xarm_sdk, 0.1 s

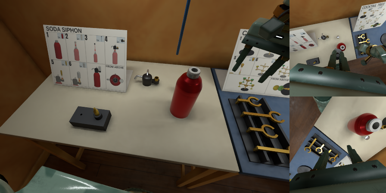R 474 -202 1167, -1 0 -100, 51 86 0, 58. L 505 3 1420, 31 -11 -94, -34 -94 0, 11. Base. Camera 131 17 1398, 62 15 -77, 24 -97 0
right.set_servo_cartesian([473.7, -202.2, 1166.8, -179.8, -0.5, 149.5])
right.set_gripper_position(451)
left.set_servo_cartesian([505.3, 3.0, 1420.4, 180.0, -19.6, -20.0])
left.set_gripper_position(82)
base.move(0.0, 0.0, 0.0)

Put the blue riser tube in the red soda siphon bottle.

right.set_servo_cartesian([474.1, -201.6, 1166.7, -179.7, -0.5, 149.5])
left.set_servo_cartesian([505.5, 3.6, 1420.5, 179.9, -19.6, -20.0])
left.set_gripper_position(2)
base.move(6.4, 42.3, -6.6)
